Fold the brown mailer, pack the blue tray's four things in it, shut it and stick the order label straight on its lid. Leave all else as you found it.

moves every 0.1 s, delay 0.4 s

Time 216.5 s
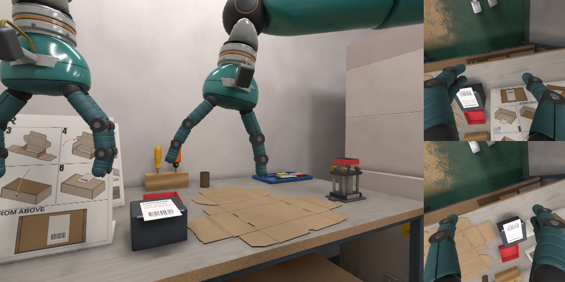C502 R502512333483598497403482481126t500425646i512574647m488574647e586451321 L450511314500600500402500481100t500559646i512442647m488442647e410449251 E469501

R501500501 B501494502
B501492502
B501489503
B501487504
B501486504
B501484504
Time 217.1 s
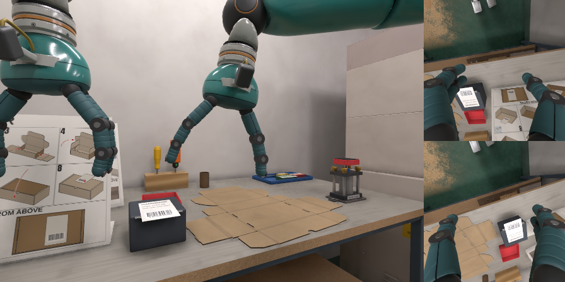C502 R502511333483598497403482481126t500425646i512574647m488574647e586451321 L450511314500600500402500481100t500559646i512442647m488442647e409449251 E469501

B501482505
B501479505
B502478506
B502476506
B502474507
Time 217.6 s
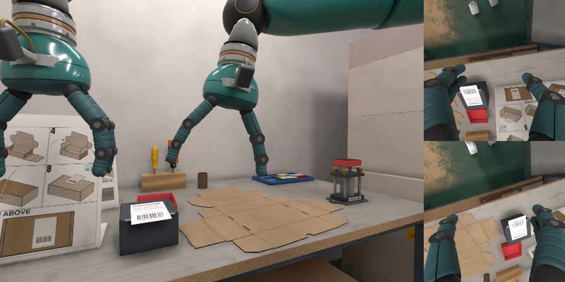C502 R502511333483598497403483481126t500425646i512574647m488574647e586451320 L450511314500600500402500481100t500559646i512442647m488442647e409448250 E469501

B502472507
B503471508
B503470508
B503468509
B502467509
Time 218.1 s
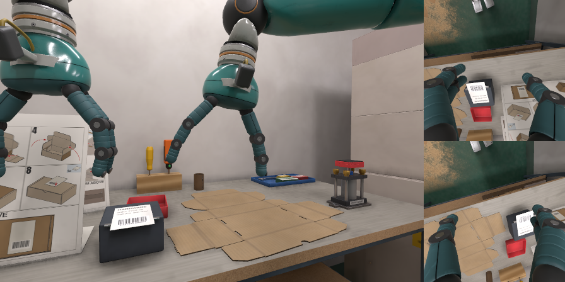C502 R502511333483598497403483481126t500425646i512574647m488574647e585451320 L450511314500600500402500481100t500559646i512442647m488442647e409449250 E469501

B502466509
B503465509
B503464510
B503463510
B503462510
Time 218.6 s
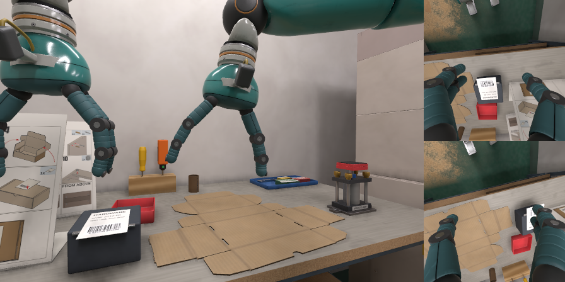C502 R502512333483598497403482481126t500425646i512574647m488574647e586451321 L450511314500600500402500481100t500559646i512442647m488442647e410449251 E469501

B503461510
B504460511
B504460511
B503460510
B503460510
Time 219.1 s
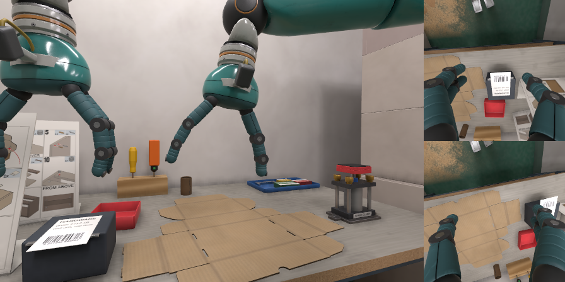C502 R502511333483598497403482481126t500425646i512574647m488574647e585451319 L450511314500600500402500481100t500559646i512442647m488442647e408449250 E469501

B503460511
B503460511
B504460511
B504460511
B503460511
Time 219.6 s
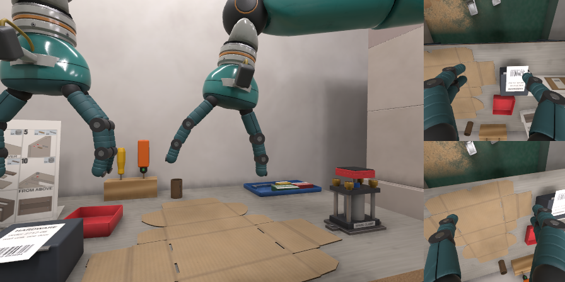C502 R502511333483598497403482481126t500425646i512574647m488574647e586451321 L450511314500600500402500481100t500559646i512442647m488442647e410448251 E469501

B503461510
B503461510
B503462510
B503463510
B503464510
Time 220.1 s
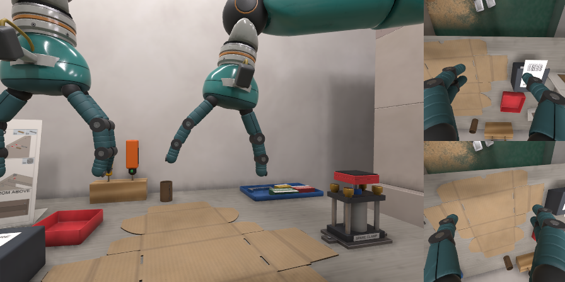C502 R502512333483598497403482481126t500425646i512574647m488574647e586451321 L450511314500600500402500481100t500559646i512442647m488442647e410449251 E469501

B503465510
B503466509
B503467508
B503468508
B502470508
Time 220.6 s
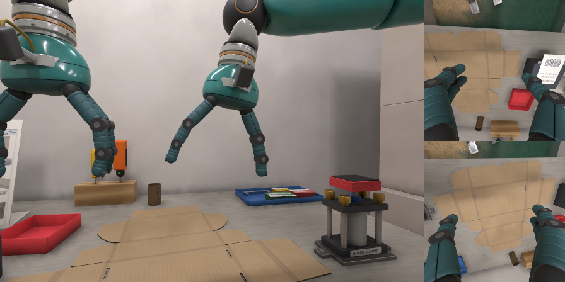C502 R502512333483598497403482481126t500425646i512574647m488574647e586451321 L450511314500600500402500481100t500559646i512442647m488442647e410448251 E469501

B502471508
B502473507
B502474507
B502476507
B502478506
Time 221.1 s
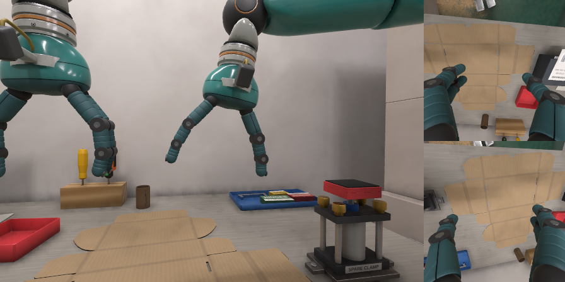C502 R502512333483598497403482481126t500425646i512574647m488574647e586451321 L450511314500600500402500481100t500559646i512442647m488442647e409448251 E469501

B502480505
B501482505
B501484504
B501486504
B501488503
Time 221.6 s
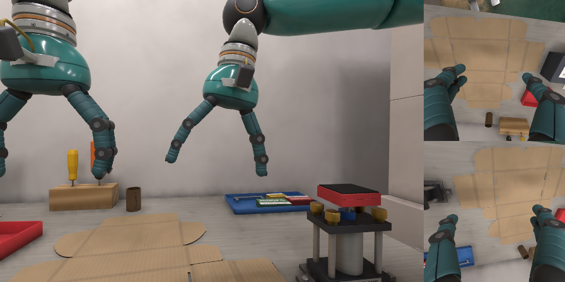C502 R502512333483598497403482481126t500425646i512574647m488574647e585451320 L450511314500600500402500481100t500559646i512442647m488442647e409448250 E469501

B501490503
B501492502
B500494502
B500496501
hold
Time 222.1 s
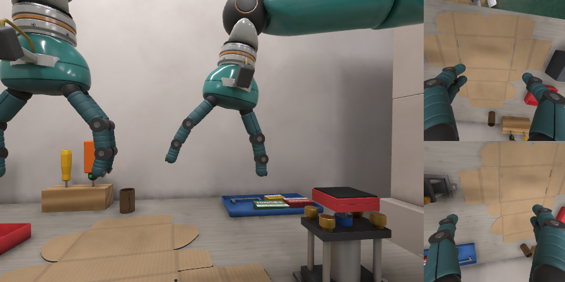C502 R502512333483598497403482481126t500425646i512574647m488574647e586451321 L450511314500600500402500481100t500559646i512442647m488442647e410448251 E469501

hold
hold
E507507
E529529
E560561
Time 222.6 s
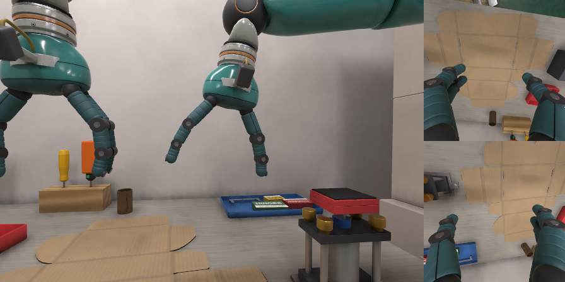C502 R502512333483598497403482481126t500425646i512574647m488574647e586451321 L450511314500600500402500481100t500559646i512442647m488442647e410448251 E469501

E589590
E603605
E598599
E573574
hold
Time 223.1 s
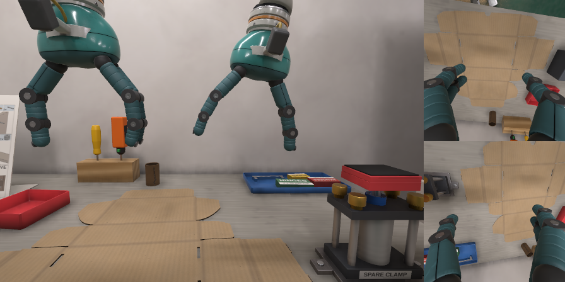C510 R517508330482598499402482496126t500425646i512574647m488574647e599448306 L463508320500600500400500496100t500559646i512442647m488442647e414445263 E478510

hold
hold
hold
hold
hold
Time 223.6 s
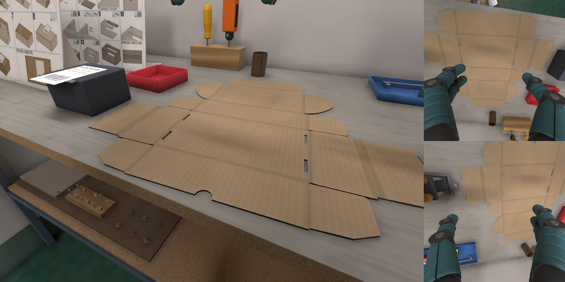C534 R557499315484598506408482536126t500425646i512574647m488574647e621439260 L503499327500600500407500537100t500559646i512442647m488442647e435436295 E501534

hold
R500507503t500508500i500492500m500492500 L500506500
R501514507t500512500i500488500m500488500 L501512499
R501518508t500511500i500489500m500489500 L501516499
R501516508t500509499i500490499m500490499 L501515500
R501517508t500507500i500489500m500489500 L500514500
R501517508t500506500i500489500m500489500 L501514499
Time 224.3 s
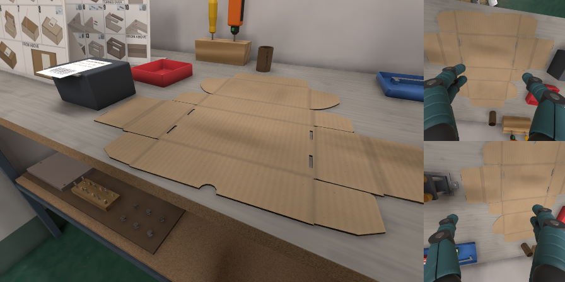C535 R558501315484598507409482537123t500429646i512569647m488569647e621440260 L504500327500600500407500538100t500559646i512442647m488442647e435438296 E502535

R501517508t500506500i500488500m500488500 L501514499
R501516508t500507499i500489497m500489497 L501515500
R501517508t500507500i500489493m500489493 L500515500
R501517508t500508500i500488487m500488487 L500514499
R501516508t500508498i500488487m500488487 L501514499e502504501
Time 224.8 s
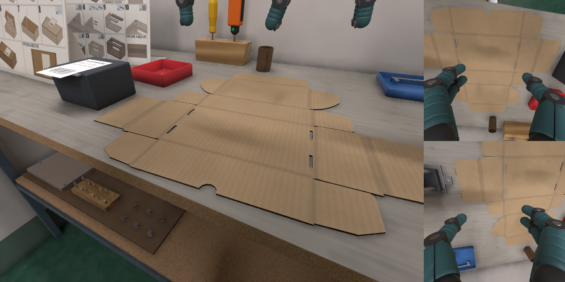C535 R558511320484598506409482537092t500443646i512552647m488552647e620444263 L504508327500600500407500538100t500559646i512442647m488442647e435442297 E502535

R501516508t500509494i500496493m500496493 L501515499e502504501
R501516508t500509491i500496496m500496496 L501515500
R501518508t500511488i500498498m500498498 L500515500
R501516508t500511493i500499499m500499499e495504507 L501514500
R501517507500501500500t500508501i500495498m500495498 L501514499
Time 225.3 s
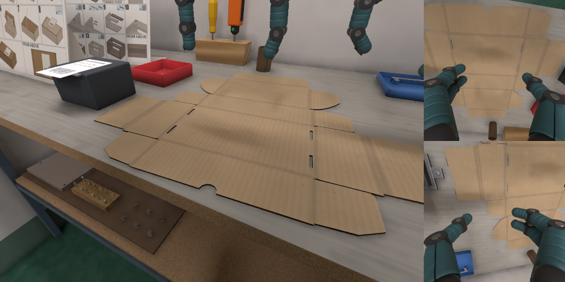C535 R559520324484598506409482537061t500454645i512532633m488532633e619448267 L505516326500600500407500538100t500559646i512442647m488442647e436445298 E502535

R501516507t500497502i500499500m500499500 L500515499
R501515507t500499495 L501513500
R501510505t500500493i500501500m500501500 L501508500
R500503502t500503497i500498499m500498499
Rt500507499i500494497m500494497
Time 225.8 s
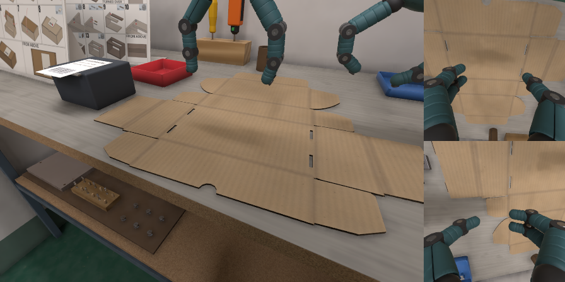C535 R559528328484598506409483537044t500469634i512530631m488530631e617450269 L505523326500600500407500538100t500559646i512442647m488442647e437448299 E502535

Rt500499501i500500499m500500499
R500502501t500499499i500503501m500503501 L500503500
R499514502500499499500 L499518501
R497526503 L498533502499500501500e505517502
R497530503 L498540503e507520502
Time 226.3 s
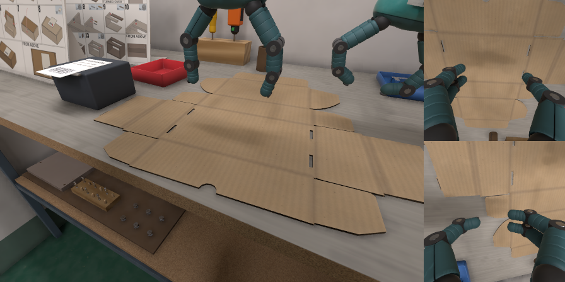C535 R559532330484598506409482538038t500471631i512526629m488526629e616453271 L505527326500600500407500538100t500559646i512442647m488442647e437451299 E502535

R498525504 L499535503
R498521501 L499527501
R497516501 L500515500
R498511501 L500510500
R498509501 L500512500
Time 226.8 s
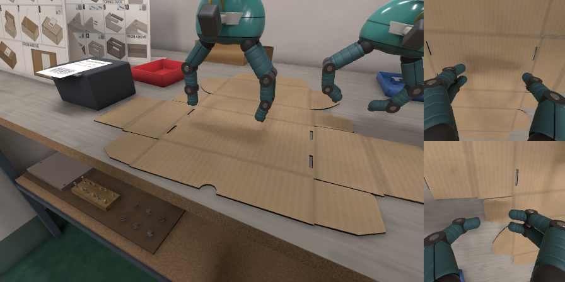C535 R559542331485599506409483537044t500469630i512530631m488530631e613459274 L505541327499600499407499538100t500559646i512442647m488442647e439459300 E502535

R499506501 L500513500499499501500
Lt500499500i500499500m500499500
L499513500
Li500498500m500498500
R499502502500499501500t500499502
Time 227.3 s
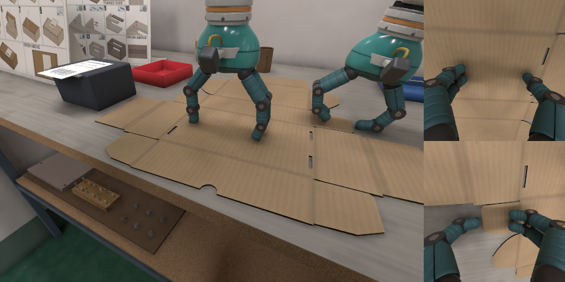C535 R557549332485599506409483537044t500469629i512530631m488530631e612462276 L505546328500600500408500538100t500560645i512443647m488443647e440462301 E502535

R496502503 Lt500497501i500498500m500498500
R493502504 Li500497500m500497500
R491502505
R491502505t500500503 Lt500496501
R492502504
